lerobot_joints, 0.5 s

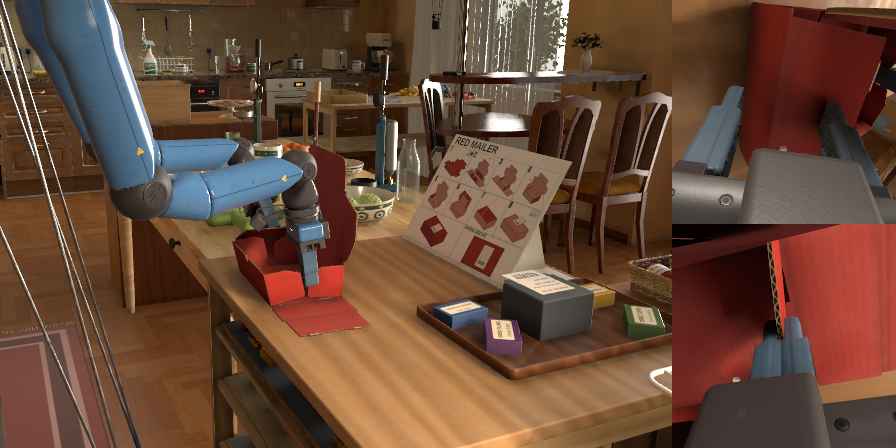R joints -14 9 87 -2 -89 22, 504 -121 828, 12 -1 -99, -15 -99 -1, 3. L joints 10 14 73 45 -92 -14, 526 130 856, 5 -71 -70, -9 -70 71, 60. Torso joints 737. Base. Camera -94 -1328 1310, 46 85 -27, 88 -47 1
{"right_j1.pos": -13.8, "right_j2.pos": 8.5, "right_j3.pos": 87.3, "right_j4.pos": -2.3, "right_j5.pos": -89.4, "right_j6.pos": 22.2, "right_grip.pos": 3, "left_j1.pos": 9.6, "left_j2.pos": 14.4, "left_j3.pos": 72.7, "left_j4.pos": 45.3, "left_j5.pos": -91.9, "left_j6.pos": -13.9, "left_grip.pos": 64, "t1.pos": 736.8, "forward.pos": 0.0, "left.pos": 0.0, "turn_left.pos": 0.0}

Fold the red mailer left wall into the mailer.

{"right_j1.pos": -13.7, "right_j2.pos": 8.9, "right_j3.pos": 86.4, "right_j4.pos": -2.0, "right_j5.pos": -89.3, "right_j6.pos": 21.6, "right_grip.pos": 0, "left_j1.pos": -0.9, "left_j2.pos": 11.0, "left_j3.pos": 82.1, "left_j4.pos": 29.0, "left_j5.pos": -86.5, "left_j6.pos": -4.0, "left_grip.pos": 64, "t1.pos": 736.5, "forward.pos": 0.0, "left.pos": 0.0, "turn_left.pos": 0.0}
